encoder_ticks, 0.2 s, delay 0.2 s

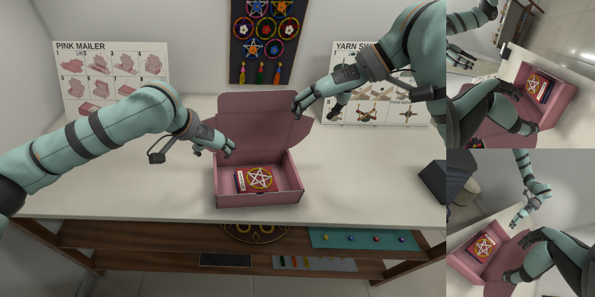R joints 65 51 -13 93 133 -117 -8, 542 -197 1046, 21 5 -98, 0 100 5, 57, tips 13 5 104, 17 75 105, 4 75 105. L joints 73 44 -48 104 96 -78 -7, 530 25 936, 35 3 -94, 1 100 3, 56, tips 13 -5 105, 18 -73 105, 4 -73 106. Torso joints 196. Base. Head 0 35. Camera 178 -1 1317, 70 0 -72, 0 -100 0
2792,2628,1898,3107,3557,718,1958,57,13,5,104,17,75,105,4,75,105,2876,2543,1497,3226,3142,1163,1964,56,13,-5,105,18,-73,105,4,-73,106,196,0,0,2048,2048,2448

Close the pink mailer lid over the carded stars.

2799,2591,1889,3023,3612,635,1774,56,13,5,105,18,74,106,4,74,105,2972,2524,1530,3054,3389,1048,1712,56,13,-5,105,18,-74,105,4,-74,106,196,0,0,2048,2048,2448
